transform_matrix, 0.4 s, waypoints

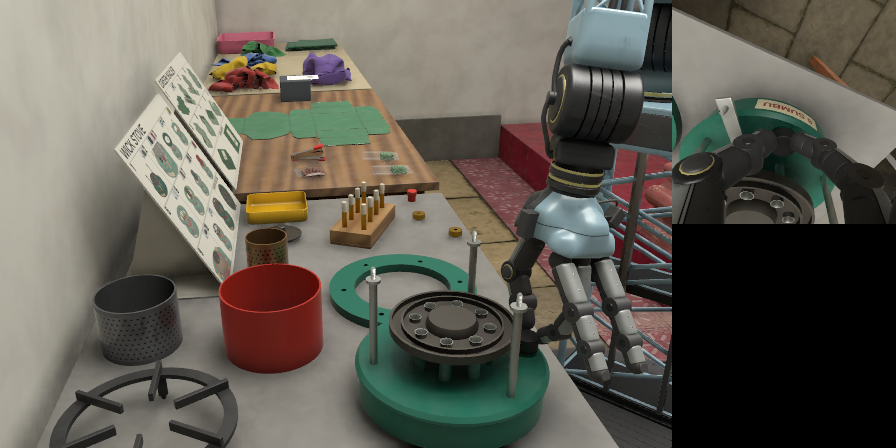R 615 71 95, 14 -7 -99, 36 93 -2, 13, tips 0 -20 176, 30 124 157, 0 16 177, -30 125 157. Base. Camera 1302 381 540, -67 -64 -39, -68 73 -3
matrix: -0.921 0.363 0.142 0.615 0.356 0.931 -0.075 0.071 -0.159 -0.018 -0.987 0.095; gripper: 0.013; thumb: 0.000 -0.020 0.176; index: 0.030 0.124 0.157; middle: 0.000 0.016 0.177; ring: -0.030 0.125 0.157
base: 0.000 0.000 0.000

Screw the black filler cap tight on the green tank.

matrix: -0.611 0.778 0.146 0.619 0.779 0.624 -0.065 0.075 -0.142 0.073 -0.987 0.099; gripper: 0.014; index: 0.030 0.125 0.157; middle: 0.000 0.018 0.178
